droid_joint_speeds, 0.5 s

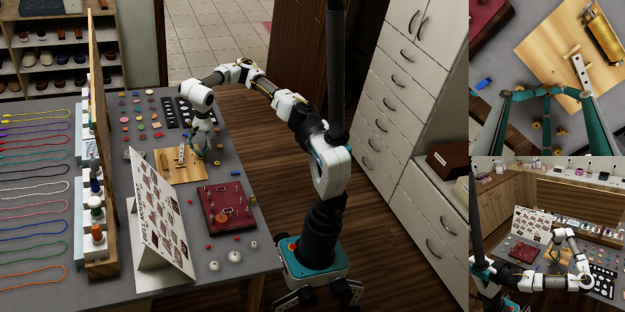R joints 110 73 -85 113 -84 100 -70, 479 -314 43, -1 0 -100, 34 -94 0, 7, tips 0 -9 198, 10 6 199, -9 5 198. Torso joints 174. Base. Camera 758 982 1228, -23 -71 -67, -96 26 6

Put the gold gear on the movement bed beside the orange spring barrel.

[0.07, -0.27, 0.05, 0.08, 0.10, 0.06, 0.13, 1.00, 0.000, 0.003, 0.000, -0.005, -0.004, -0.002, 0.006, -0.002, -0.002, -0.001, 0.000, 0.000, 0.000]
